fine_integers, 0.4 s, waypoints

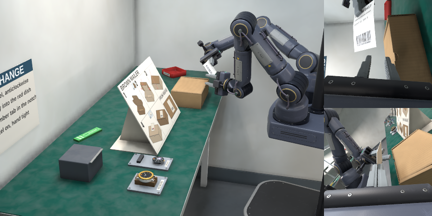R 524 -24 156, -39 92 -8, 75 27 -61, 0. L 481 111 119, 92 -39 -6, 0 16 -99, 30. Base. Camera -223 1899 766, 44 -81 -39, -88 -48 0
52367,-2407,15644,-13181,-10204,-3869,17,48112,11099,11925,-8859,15968,-13594,3000,0,0,0

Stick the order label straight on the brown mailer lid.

52757,-1953,19359,-13213,-8104,-1851,0,48679,11249,14098,-5540,16988,-15238,3000,15,2,-1
